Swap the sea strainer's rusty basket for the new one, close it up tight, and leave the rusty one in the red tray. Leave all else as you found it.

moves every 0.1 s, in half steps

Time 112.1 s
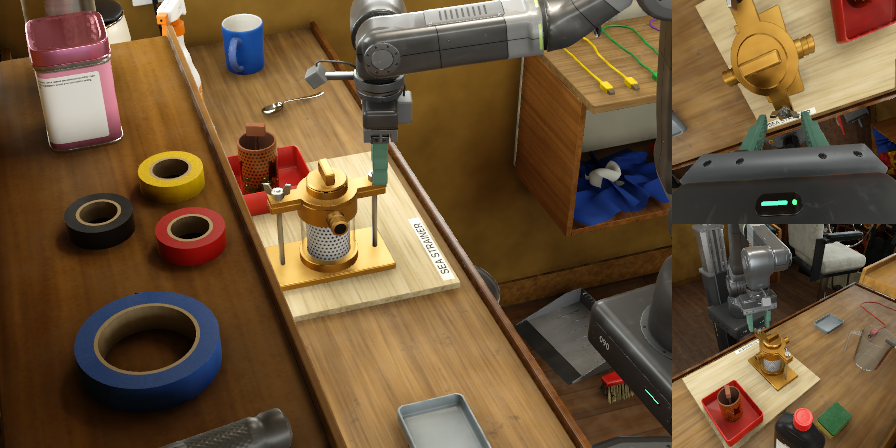C536 R508725588500600500500500600048e597642572

hold
hold
R496506502500494500500
R490510503500490500500
R492508502500492500500
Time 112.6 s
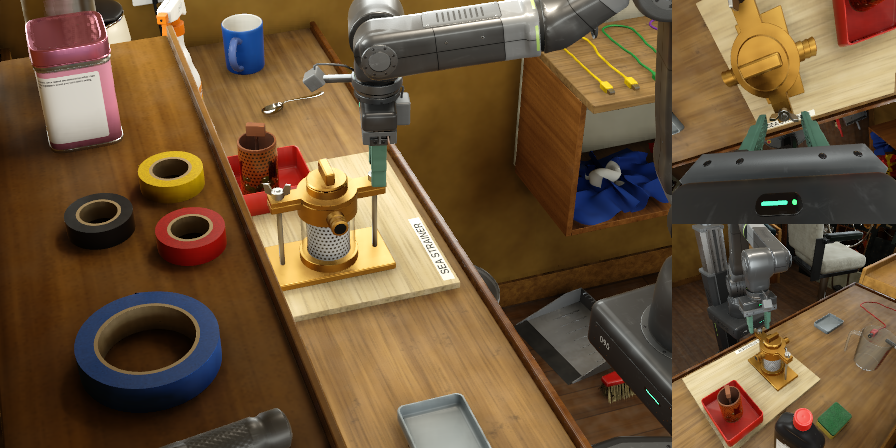C536 R507726588500600500496500600048e595643572

R497502499500496500460
R502500499500498500460
R502500499500498500460
R502498499500500500460
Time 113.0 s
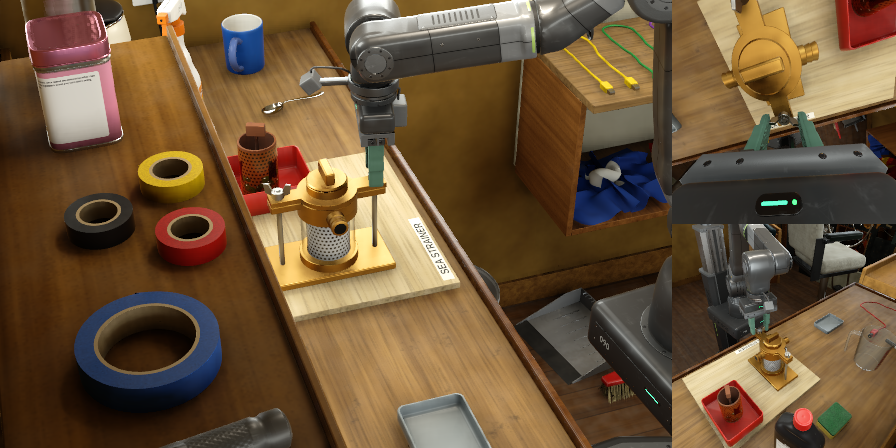C536 R506727588500600500494500600038e594643572

R502498499500508500490
R502498499501550502490
R502498499501594502490
R502498499500614500500
